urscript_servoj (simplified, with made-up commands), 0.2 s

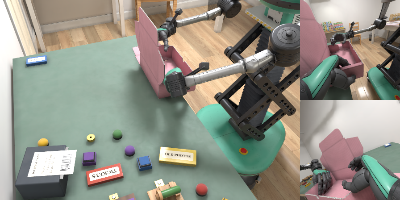R joints 1 14 -3 93 110 -39 -32, 503 -100 878, 22 95 -23, 92 -13 37, 45, tips 19 18 124, 21 78 126, 5 78 125, -11 80 122, -28 82 109. L joints 69 24 -78 42 -54 88 108, 484 113 831, -50 -16 -85, -3 98 -17, 13, tips 21 -36 122, 21 -64 125, 5 -64 124, -13 -65 121, -27 -70 109. Torso joints 275. Base. Camera 886 799 1482, -26 -69 -68, -93 36 0
right: servoj([0.0118, 0.2508, -0.0585, 1.6313, 1.9212, -0.6804, -0.5570])
right: rq_move(136)
right: set_thumb([0.019, 0.018, 0.124])
right: set_index([0.021, 0.078, 0.126])
right: set_middle([0.005, 0.078, 0.125])
right: set_ring([-0.011, 0.080, 0.122])
right: set_little([-0.028, 0.082, 0.109])
left: servoj([1.1992, 0.4198, -1.3560, 0.7265, -0.9345, 1.5373, 1.8798])
left: rq_move(220)
left: set_thumb([0.021, -0.036, 0.122])
left: set_index([0.021, -0.064, 0.125])
left: set_middle([0.005, -0.064, 0.124])
left: set_ring([-0.013, -0.065, 0.121])
left: set_little([-0.027, -0.070, 0.109])
set_torso([0.275])
set_base([0.000, 0.000, 0.0000])

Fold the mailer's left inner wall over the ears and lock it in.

right: servoj([0.0194, 0.2405, -0.0560, 1.6072, 1.9296, -0.6911, -0.5728])
right: rq_move(133)
right: set_thumb([0.016, 0.016, 0.124])
right: set_middle([0.004, 0.078, 0.125])
right: set_ring([-0.013, 0.078, 0.121])
right: set_little([-0.027, 0.081, 0.109])
left: servoj([1.1936, 0.3798, -1.3631, 0.6481, -0.9317, 1.5657, 1.8709])
left: rq_move(216)
left: set_thumb([0.015, -0.031, 0.124])
left: set_index([0.021, -0.059, 0.125])
left: set_middle([0.004, -0.062, 0.125])
left: set_ring([-0.013, -0.066, 0.121])
left: set_little([-0.028, -0.071, 0.109])
set_base([0.000, 0.000, 0.0002])
